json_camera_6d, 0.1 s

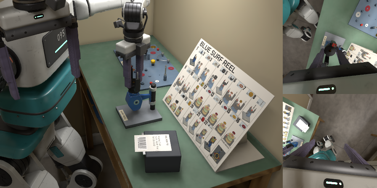R -204 -28 660, -1 82 57, -78 35 -52, 128. L -29 -48 1124, -1 83 56, 65 -42 63, 49. Base. Camera 757, 1 -83 -56
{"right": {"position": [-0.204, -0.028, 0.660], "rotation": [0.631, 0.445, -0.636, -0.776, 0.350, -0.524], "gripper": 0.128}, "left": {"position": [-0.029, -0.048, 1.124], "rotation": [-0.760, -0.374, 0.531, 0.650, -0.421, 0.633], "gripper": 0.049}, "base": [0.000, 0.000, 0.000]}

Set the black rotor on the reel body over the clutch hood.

{"right": {"position": [-0.204, -0.027, 0.660], "rotation": [0.631, 0.445, -0.636, -0.776, 0.350, -0.524], "gripper": 0.128}, "left": {"position": [-0.029, -0.043, 1.127], "rotation": [-0.760, -0.374, 0.531, 0.649, -0.422, 0.633], "gripper": 0.039}, "base": [0.000, 0.000, 0.000]}
